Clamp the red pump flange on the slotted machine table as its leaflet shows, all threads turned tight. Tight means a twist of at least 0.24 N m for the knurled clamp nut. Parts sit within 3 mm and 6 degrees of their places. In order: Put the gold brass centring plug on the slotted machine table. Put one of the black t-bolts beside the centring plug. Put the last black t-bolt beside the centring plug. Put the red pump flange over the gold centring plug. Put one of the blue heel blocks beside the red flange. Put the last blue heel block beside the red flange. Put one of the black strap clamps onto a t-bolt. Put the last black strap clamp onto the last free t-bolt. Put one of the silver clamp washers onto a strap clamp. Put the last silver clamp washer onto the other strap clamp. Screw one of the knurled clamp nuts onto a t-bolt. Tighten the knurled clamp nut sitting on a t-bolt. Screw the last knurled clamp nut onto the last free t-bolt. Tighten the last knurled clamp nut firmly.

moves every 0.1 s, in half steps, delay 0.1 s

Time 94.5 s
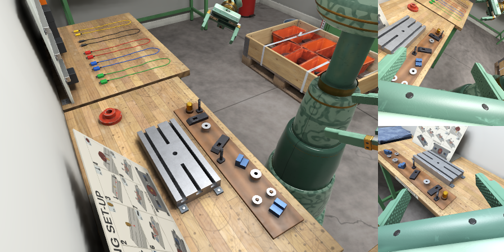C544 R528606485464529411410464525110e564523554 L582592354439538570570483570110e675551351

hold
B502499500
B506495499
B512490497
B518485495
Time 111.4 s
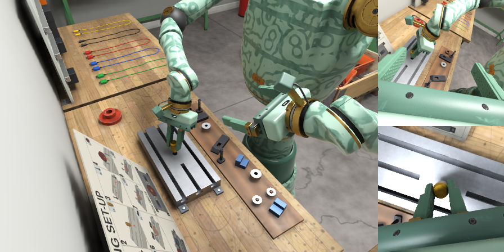C544 R488654387483594470413500550023e489588474 L533592363443538573574483566110e632594331

R500514500
R500514500
R501516503
R502516501
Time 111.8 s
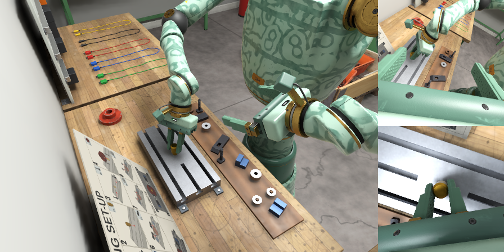C544 R488657387483594470413500550023e490589473 L533592363443538573574483566110e632594331

R500520500
hold
hold
R500500500500500500512
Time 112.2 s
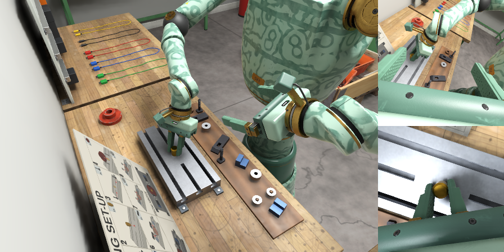C544 R488660387483594470413500550023e491591473 L533592363443538573574483566110e632594331

hold
hold
hold
R502496501
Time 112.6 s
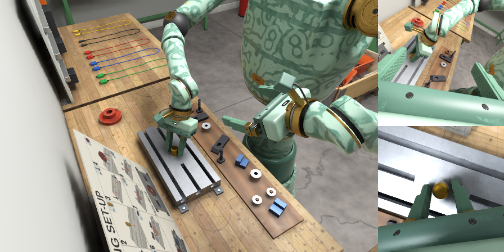C544 R488660387483594470413500550035e491591473 L533592363443538573574483566110e632594331

R502484501
R502466501500498500500
R509446501500494500500
R526434500503484499497
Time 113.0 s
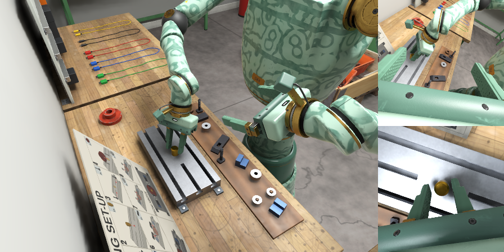C544 R489655387483594470413500549035e490589473 L533592363443538573574483566110e632594331

R558448498503462499500
R588472498501442498500
R605492497498434499500
R609502499497432498500
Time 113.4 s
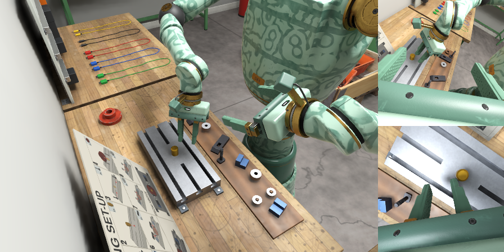C544 R505647386495594467401500515032e488585474 L533592363443538573574483565110e632594331

R603508498496434500500
R593512499496440500500
R571510499496456500500
R547508501496472500500
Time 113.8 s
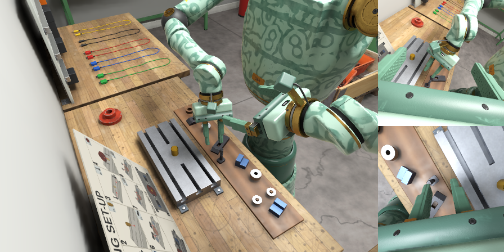C544 R524649386509593465404500474032e490589472 L533592363443538573574483565110e632594331

R523502500498486499500
R507500500498494499500
hold
R499500502
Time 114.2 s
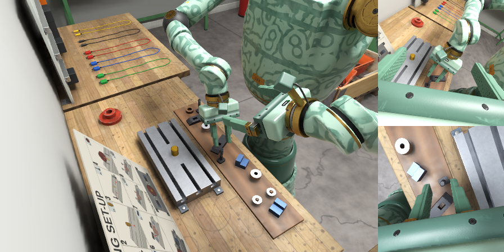C544 R527649386512593464406499467032e491589472 L533592363443538573574483566110e632594331

R499502502
R501516498
R500532496500502500497
R503546492
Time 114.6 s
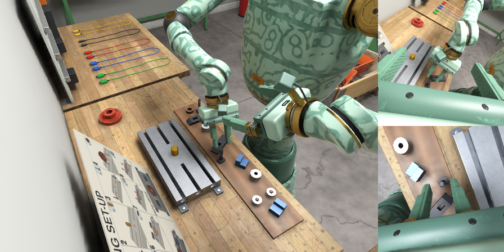C544 R527651386512593464406499467030e491590472 L533592363443538573574483566110e632594331

R503552492500502500500
R503546495
R502534497
R501518498
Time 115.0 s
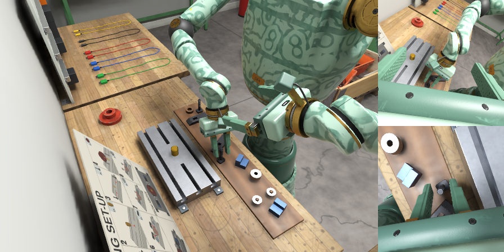C544 R527661384512593464405500468029e495595470 L533592363443538573574483566110e632594331

R500506500500502500471
hold
R500498500500500500500
hold
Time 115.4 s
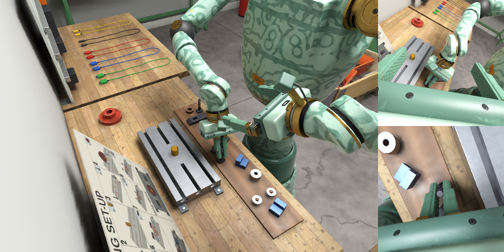C544 R527663384512593464405500469009e496597470 L533592363443538573574483566110e632594331

R500494500
R500480500
R498462503500502500500
R488444509500510500500
R471436520500522500500
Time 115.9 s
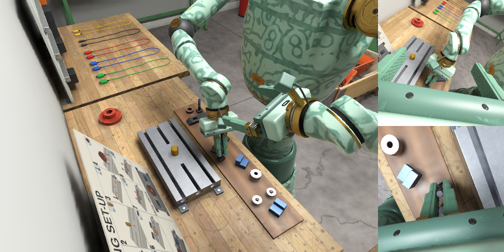C544 R527659384511593464405500469009e495595470 L533592363443538573574483566110e632594331

R444450538500544500500
R419472555500564500500
R406486564500574500500
R403490565500576500500e482496564
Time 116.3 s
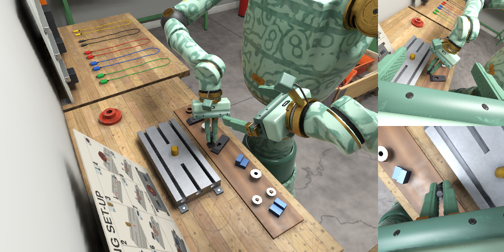C544 R516649391501593462400500498009e488589478 L533592363443537573574483565110e632594331

R403494565500578500500
R404498568500578500500
R403502569502578501500
R406504569502576501500
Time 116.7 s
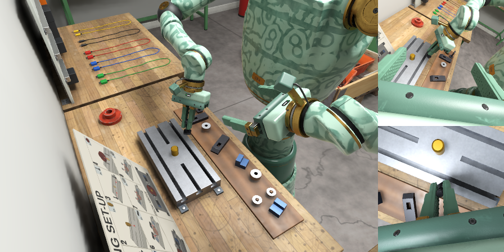C544 R494648407479592468418501557009e484588494 L533592363443537573574483566110e632594331

R406506569500576500500
R407510570500576500500
R413516568500574500500
R422520562502566501500
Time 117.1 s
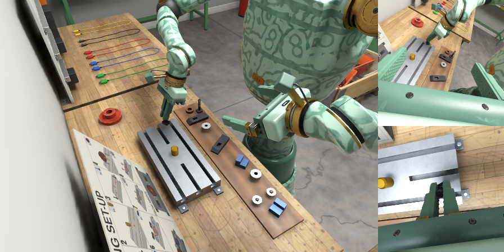C544 R476649419467593482453501588009e483587500 L533592363443538573574483566110e632594331

R450532539502542501500
R479540518500518500500
R498534503
R500520500
